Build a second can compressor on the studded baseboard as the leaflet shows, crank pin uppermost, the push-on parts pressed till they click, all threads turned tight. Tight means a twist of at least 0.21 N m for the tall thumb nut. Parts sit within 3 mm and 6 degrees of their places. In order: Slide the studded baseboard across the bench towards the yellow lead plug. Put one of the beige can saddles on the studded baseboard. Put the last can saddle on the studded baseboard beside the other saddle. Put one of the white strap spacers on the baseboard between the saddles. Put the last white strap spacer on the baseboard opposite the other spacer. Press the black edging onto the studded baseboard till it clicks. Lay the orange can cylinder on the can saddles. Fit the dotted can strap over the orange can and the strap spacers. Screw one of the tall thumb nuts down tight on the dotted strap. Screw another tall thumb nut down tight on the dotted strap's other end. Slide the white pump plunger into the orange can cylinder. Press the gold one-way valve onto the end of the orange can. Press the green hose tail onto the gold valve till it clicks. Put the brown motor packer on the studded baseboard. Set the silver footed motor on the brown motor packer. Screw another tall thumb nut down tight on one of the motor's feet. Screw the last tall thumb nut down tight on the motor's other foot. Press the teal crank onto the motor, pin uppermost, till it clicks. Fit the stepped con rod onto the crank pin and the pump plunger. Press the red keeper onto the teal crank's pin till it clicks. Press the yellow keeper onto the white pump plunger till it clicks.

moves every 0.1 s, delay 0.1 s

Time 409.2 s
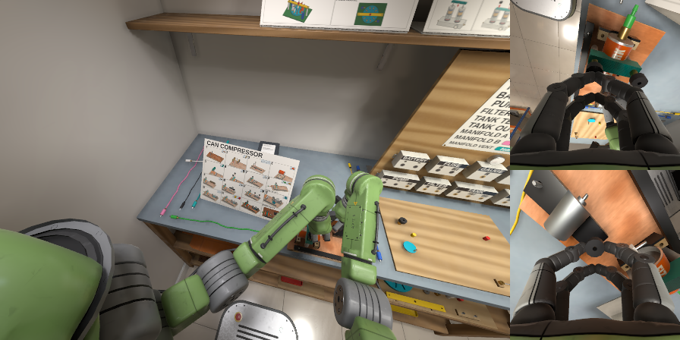C548 R579674331500600500412500452021t518482646i518519646m482505642r482495641e557631260 L552656313526597501499499600000t518504645i518495646m482495646r482505646e477624271

R508499501500556500500
R508499499500553500500
R506500499500543500500
R504500499499529500500
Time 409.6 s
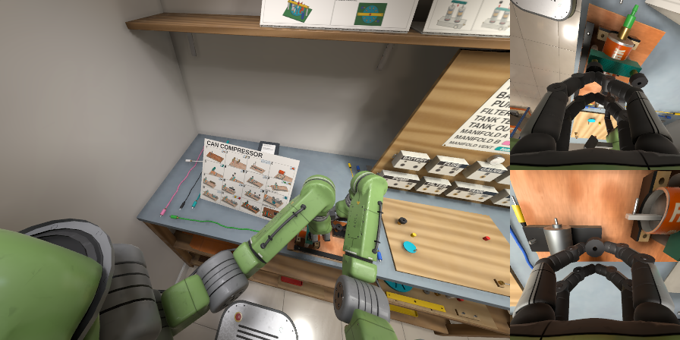C548 R582674331500600501404500528021t518482646i518519646m482505642r482494641e558634261 L552656313526597501499499600000t518504645i518495646m482495646r482505646e477624271

R501499499499515500500
R500499500500505500500
R499499500500501500500
hold
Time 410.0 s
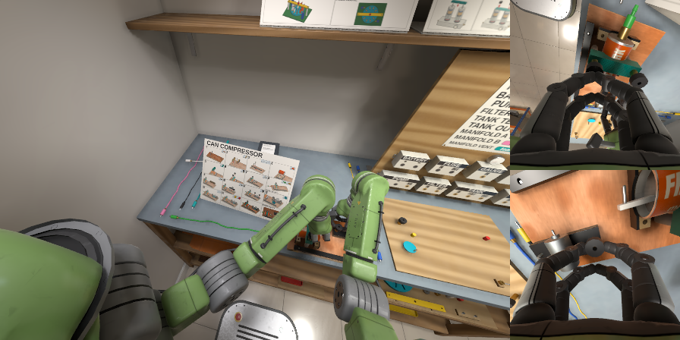C548 R583674331500600500411500546021t518482646i518519646m482505642r482495641e559635262 L552656313526597501499499600000t518504645i518495646m482495646r482505646e477624271

hold
R499499500500498500500t500516494i500477491m500488495r500512495
R499499500500496500500t500505498i500492497m500496498r500504498
R498500501500492500500t500499500i500501500m500501500r500499500
R498500501500486500500t500499500i500501500
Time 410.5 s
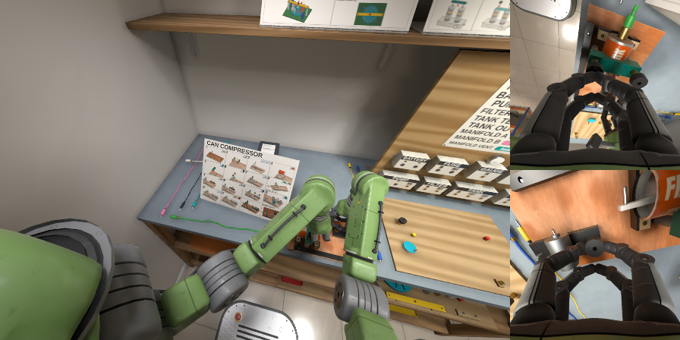C548 R583674331500600500410500544022t518481647i518519646m482506642r482494642e559635262 L552656313526597501499499600000t518504645i518495646m482495646r482505646e477624271

R496500501500477500500t500499500i500501500m500501500r500499500
R495500501500467500500t500499500i500502500m500502500r500498500
R493500500500457500500t500496500i500504500m500507501r500493501
R492500498500449500500m500512503r500489503
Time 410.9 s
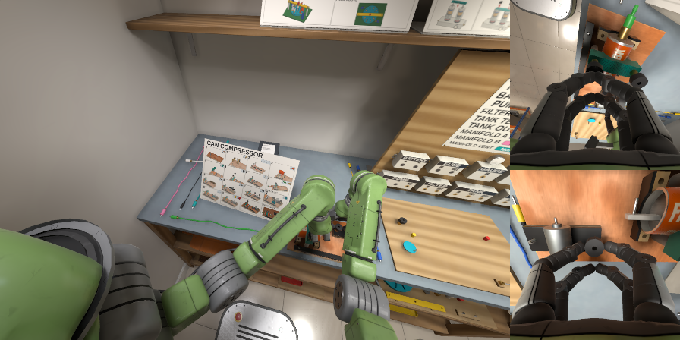C548 R582674331500600500401500513027t518479647i518521647m482508642r482492642e558634262 L552656313526597501499499600000t518504645i518495646m482495646r482505646e478624271

R491500497500445500500t500499500i500501500m500512503r500488503
R492500496500443500500m500510503r500491503
R494500494500444500500r500494502
R495500493500444500500
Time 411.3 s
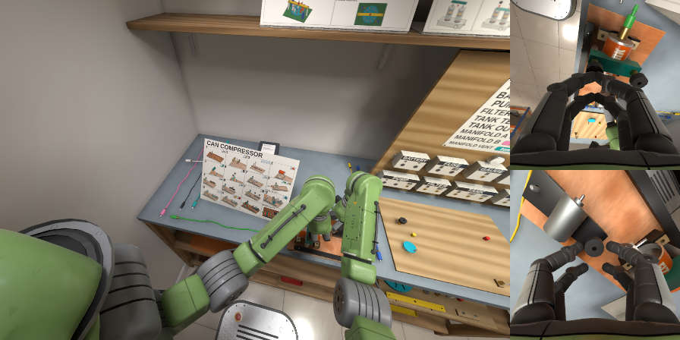C548 R578674330500600500421500439032t518476647i518524647m482520646r482480645e556631259 L552656313526597501499499600000t518504645i518495646m482495646r482505646e478624271

R496500492500444500500
R497500492500444500500m500501500r500499500
R499500492500444500500m500501500r500499500
R501500492500444500500
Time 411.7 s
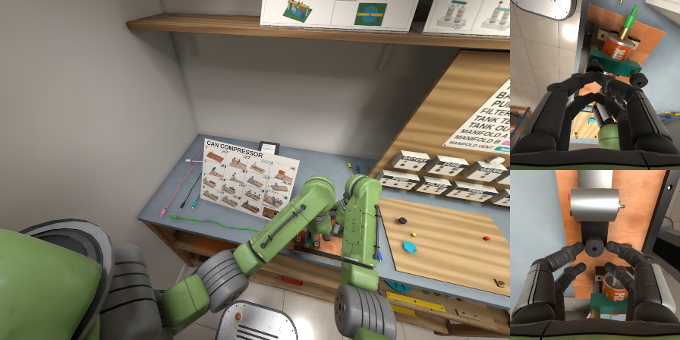C548 R577674327500600500490500400031t518476647i518524647m482523646r482477647e555628255 L552656313526597501499499600000t518504645i518495646m482495646r482505646e478624271

R503500492500444500500
R505500492500444500500
R506500493500444500500
R507500495500446500500
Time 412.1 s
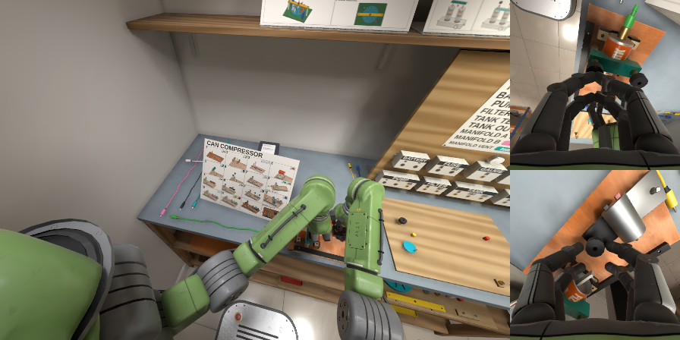C548 R578674324500600500566500425031t518476647i518524647m482524646r482476647e555625252 L552656313526597501499499600000t518504645i518495646m482495646r482505646e478624271

R506500497500457500500
R504500499500470500500
R502500500500484500500
hold
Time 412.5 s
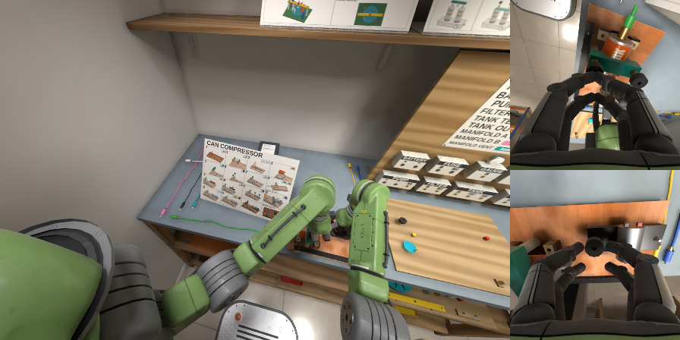C548 R580674322500600500598500479031t518476647i518524647m482524646r482476647e555622251 L552656313526597501499499600000t518504645i518495646m482495646r482505646e478624271

hold
hold
R500500500500502500500t500506500i500495500m500495500r500505500
R499500500
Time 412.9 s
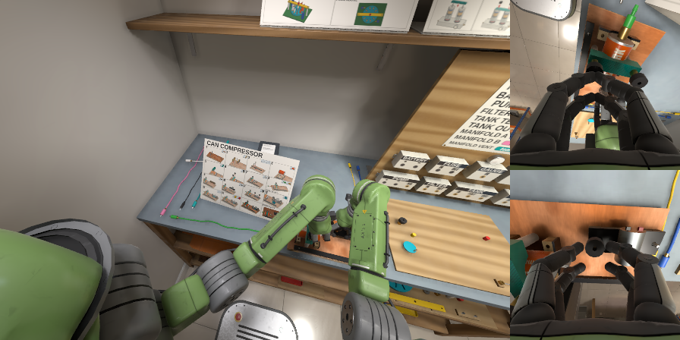C548 R580674322500600500599500484031t518476647i518524647m482524646r482476647e555621251 L552656313526597501499499600000t518504645i518495646m482495646r482505646e478624271

R499500500500503500500t500506500i500495500m500495500r500505500
R499500500500505500500t500500499i500499500m500495500r500505500
R499500500500509500500t500505498i500493498m500495498r500505498
R498500501500514500500t500514495i500482493m500485494r500515494
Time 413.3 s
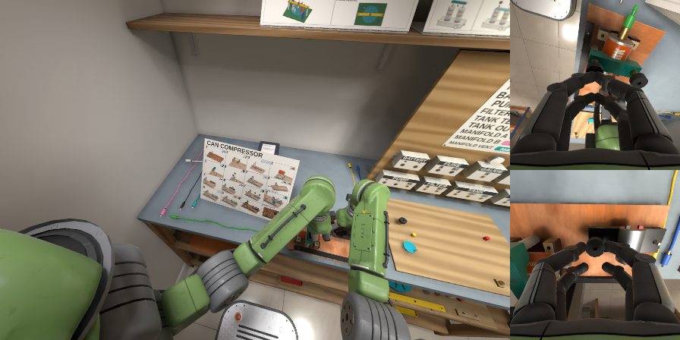C548 R580674322500600500598500479025t518480647i518521647m482518647r482482647e555622251 L552656313526597501499499600000t518504645i518495646m482495646r482505646e478624271

R497500501500523500500t500521491i500472487m500477488r500523488
R496500502500530500500t500522490i500470486m500478489r500522489
R496500502500527500500t500522490i500470486
R498499502500521500500m500485493r500515493
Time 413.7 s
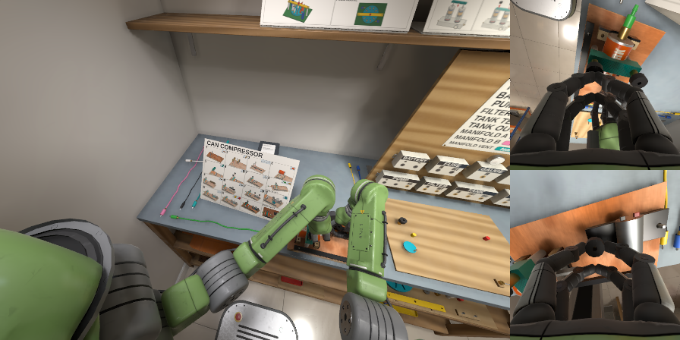C548 R579674323500600500587500450021t518482646i518519646m482505641r482494641e555623251 L552656313526597501499499600000t518504645i518495646m482495646r482505646e478624271

R498499502500517500500
R498499502500516500500
R498499502500516500500
R498500502500519500500t501521491i500472487m500487493r500513493
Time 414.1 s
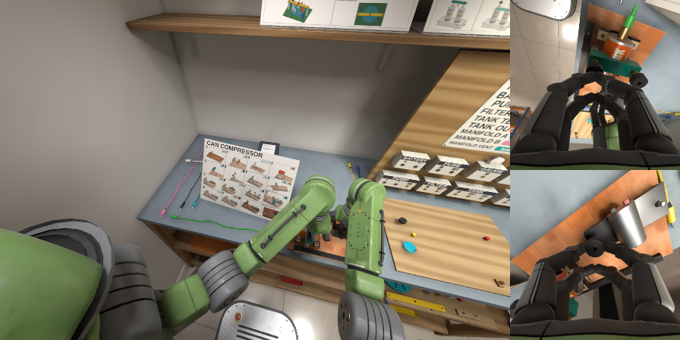C548 R578674324500600500570500428021t518482646i518519646m482505642r482495642e554625252 L552656313526597501499499600000t518504645i518495646m482495646r482505646e478624271

R498500504500530500500
R497499506500542500500t500520492i500473488m500488494r500512494
R498500507500549499500t500519492
R499500507500550499500i500474488m500489494
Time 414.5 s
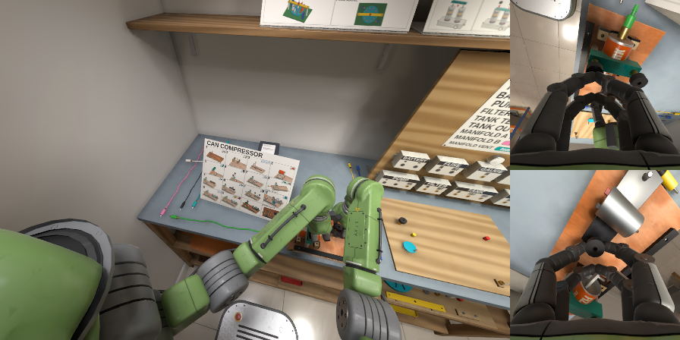C548 R577674325499600500533500406021t518482646i518519646m482505642r482494642e555627254 L552656313526597501499499600000t518504645i518495646m482495646r482505646e478624271

R501499507500550500500i500475489m500490495r500511495
R502500507500548501500
R502500505500539500500t500518492r500510495
R502499503500529500500t500517493i500476490m500491496
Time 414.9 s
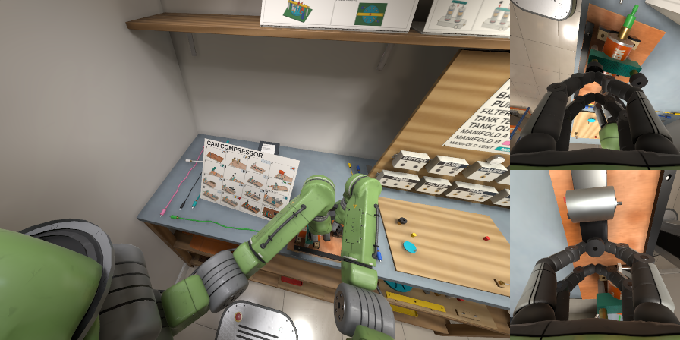C548 R577674328500600500463500407021t518482646i518519646m482505642r482494642e556630257 L552656313526597501499499600000t518504645i518495646m482495646r482505646e478624271

R501500502500515500500
R500500500500505500500
hold
hold
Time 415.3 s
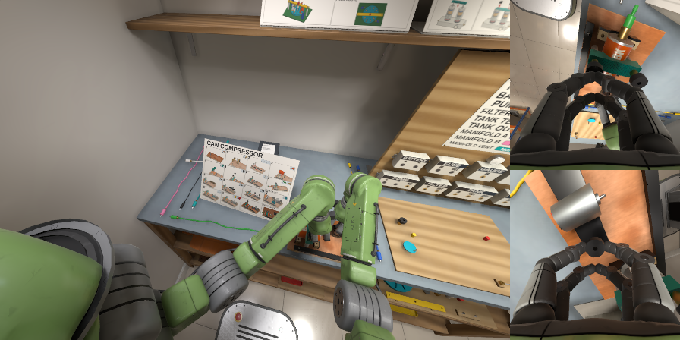C548 R577674330500600500439500421021t518482647i518519646m482506642r482494642e556631258 L552656313526597501499499600000t518504645i518495646m482495646r482505646e478624271

R499500499500498500500t500513495i500482493m500493497r500507497
R499500499500495500500t500504499i500494498m500498499r500502499
R499500499500491500500t500499500i500501500m500501500r500499500
R498500498500486500500t500499500i500501500m500501500r500499500
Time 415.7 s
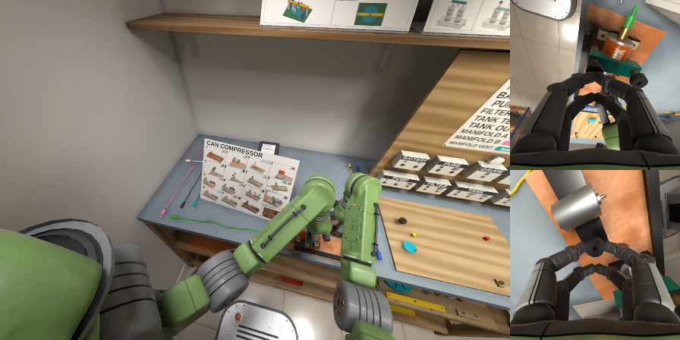C548 R577674329500600500442500419022t518482647i518519646m482506642r482494642e556631258 L552656313526597501499499600000t518504645i518495646m482495646r482505646e478624271

R498500496500478500500t500498500i500501500m500502500r500498500
R498500495500469500500t500498500i500502500m500502500r500498500
R499500494500460500500t500495500i500505500m500508501r500492501
R499500493500454500500t500496500i500503500m500512503r500489503
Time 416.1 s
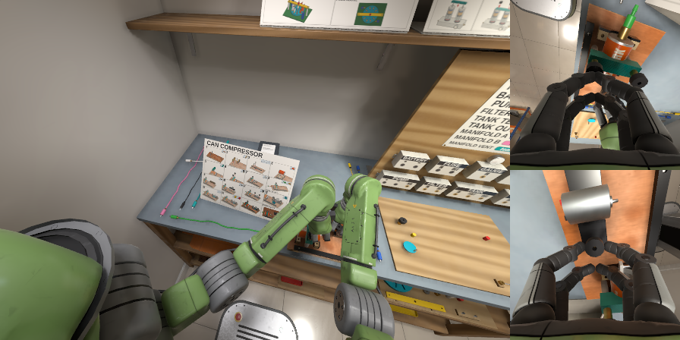C548 R577674328500600500469500405026t518479647i518521647m482508643r482492643e555630256 L552656313526597501499499600000t518504645i518495646m482495646r482505646e478624271

R500500493500451500500t500498500m500512503r500488503
R502500493500451500500m500509503
R503500493500451500500r500494502
R504500493500451500500m500503501r500497501
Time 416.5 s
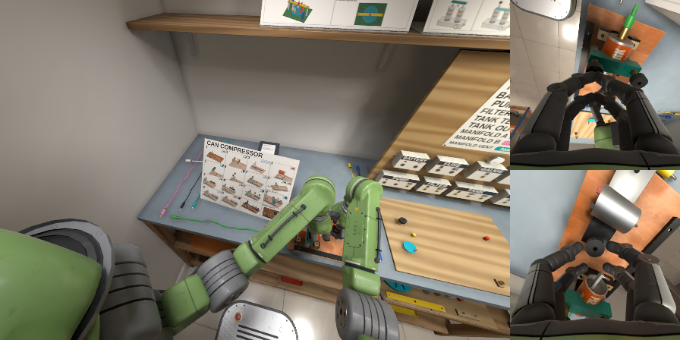C548 R577674325500600500537500407033t518475647i518524647m482521646r482480646e555627253 L552656313526597501499499600000t518504645i518495646m482495646r482505646e478624271

R505500494500451500500
R506500496500453499500r500499500
R505500497500462499500
R504500498500472500500
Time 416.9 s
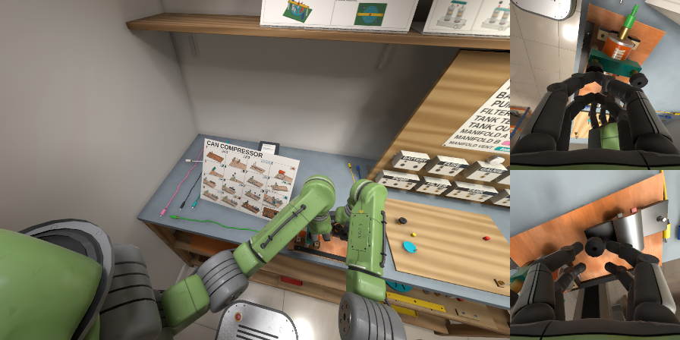C548 R579674323500600500589500454033t518475647i518524647m482523647r482477647e554624251 L552656313526597501499499600000t518504645i518495646m482495646r482505646e478624271

R502500500500485500500
R501499500500495500500
R500500500
hold
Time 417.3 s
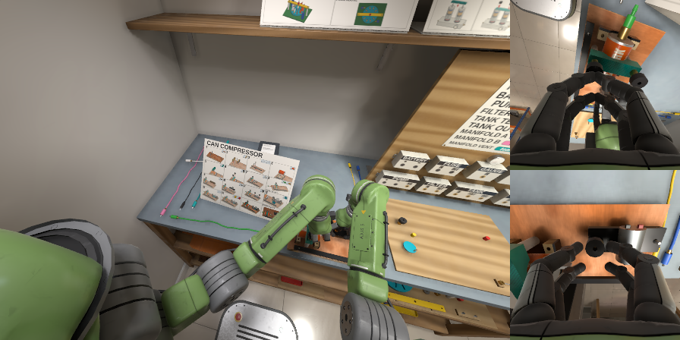C548 R580674322500600500598500479033t518475647i518524647m482523647r482476647e555622251 L552656313526597501499499600000t518504645i518495646m482495646r482505646e478624271

hold
hold
R499500500500501500500t500507500i500494500m500494500r500506500
R499500500500502500500t500512500i500489500m500490500r500511500
R499500500500504500500t500507497i500490497m500490497r500510497
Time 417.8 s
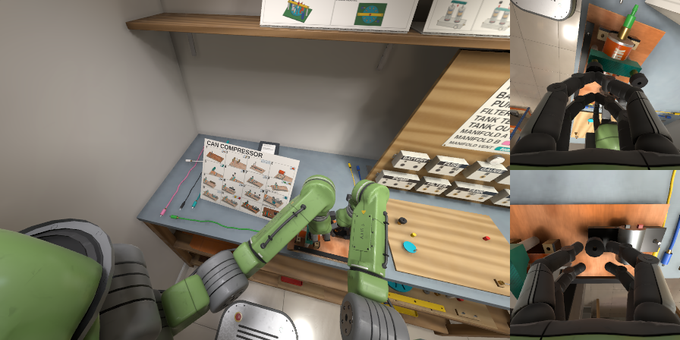C548 R580674322500600500598500478030t518477647i518523647m482522647r482477647e555622251 L552656313526597501499499600000t518504645i518495646m482495646r482505646e478624271

R499500500500505500500t500515493i500478491m500479491r500521491
R499500500500509500500t500524487i500466481m500470483r500529483
R498499501500514500500t500525487i500464480m500473484r500526484
R497499502500522500500t500527487i500463480m500477487r500523487
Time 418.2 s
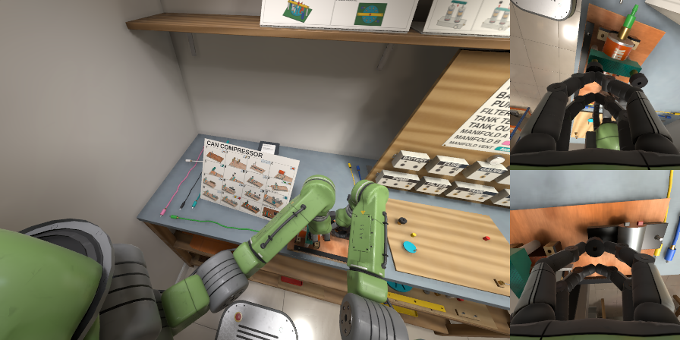C548 R579674322500600500595500470020t518482646i518518646m482505641r482494641e554623250 L552656313526597501499499600000t518504645i518495646m482495646r482505646e477624271

R496499502500529500500
R496499502500526500500
R497499502500520500500
R498499502500520500500
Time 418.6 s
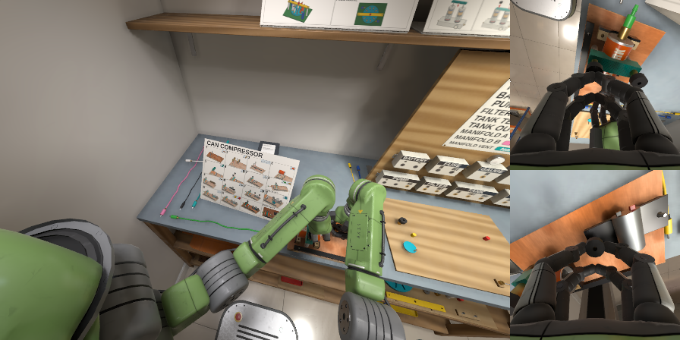C548 R578674323500600500579500439020t518483646i518518646m482505642r482495642e554625251 L552656313526597501499499600000t518504645i518495646m482495646r482505646e478624271

R498499502500523500500
R498499503500525500500
R498499503500526500500
R498499503500526500500
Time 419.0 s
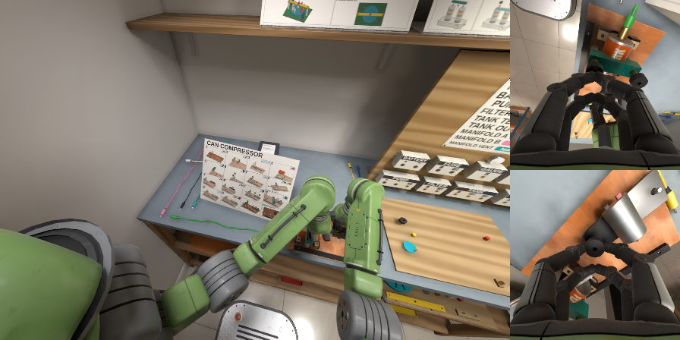C548 R577674324500600499555500417020t518483646i518518646m482505642r482495642e555626253 L552656313526597501499499600000t518504645i518495646m482495646r482505646e478624271

R498499504500527499500
R499499504500527499500
R499499503501526500500
R500499504501526500500
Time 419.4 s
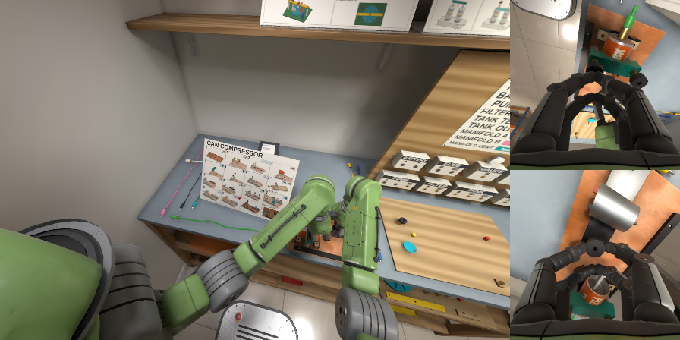C548 R576674326500600499520499402020t518483646i518518646m482505642r482495642e555628254 L552656313526597501499499600000t518504645i518495646m482495646r482505646e477624271

R500499504500526500500
R500499504500526500500
R500499503500526500500
R501499503500526500500
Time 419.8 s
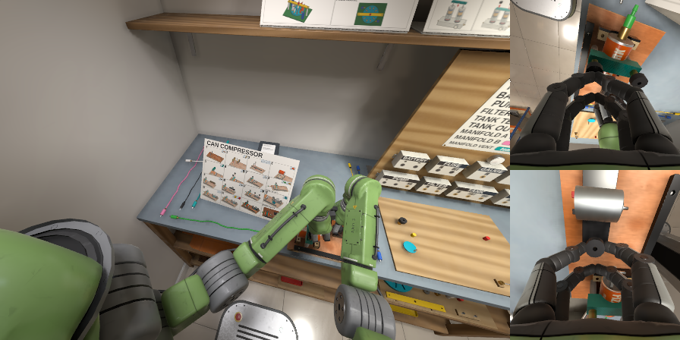C548 R576674328500600500482500402020t518483646i518518646m482505642r482495642e555630256 L552656313526597501499499600000t518504645i518495646m482495646r482505646e478624271

R501499503500526500500
R502499503500526500500
R502499503500526500500
R502499503500526500500
